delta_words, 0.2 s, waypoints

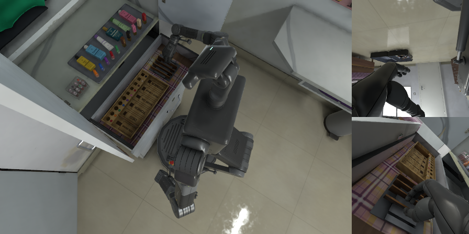R 42 1206 800, -2 100 -5, -53 -5 -85, 14, tips 15 32 125, 23 61 126, 6 62 125, -10 40 66, -22 39 59. L 209 1269 -77, 93 -34 -11, -22 -80 57, 96, tips 15 12 123, 21 -106 124, 4 -106 125, -13 -107 122, -28 -104 102. Base. Camera 1815, 7 95 29, 100 -7 0

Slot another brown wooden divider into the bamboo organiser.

R left 2 down 22 close 12t500508500i501494500m500495500r500500500l500500500 L left 1 near 1 tipaway 0 B500500500
